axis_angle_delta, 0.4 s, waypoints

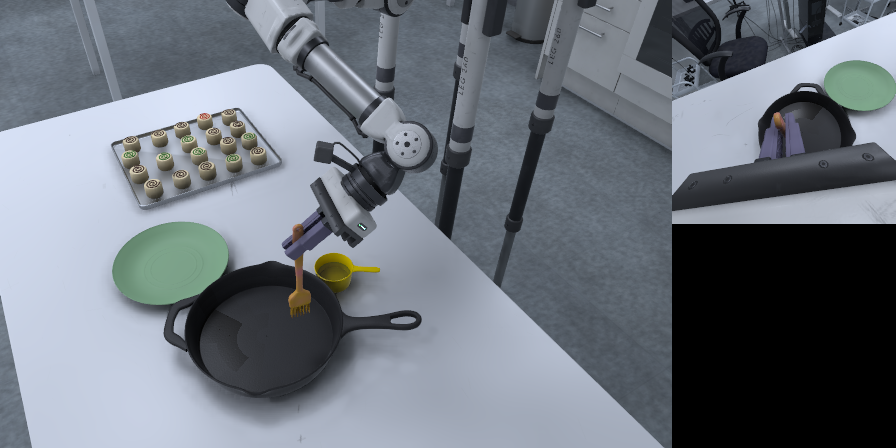R 674 423 981, 78 -15 -61, -19 -98 0, 6. Base. Camera 923 977 1590, -37 -63 -68, -87 50 0

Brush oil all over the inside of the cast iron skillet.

position: 6.7 5.7 -1.9; rotation: -0.04 -0.97 0.24 2.2; gripper: 0.0
base: 0.0 0.0 0.0
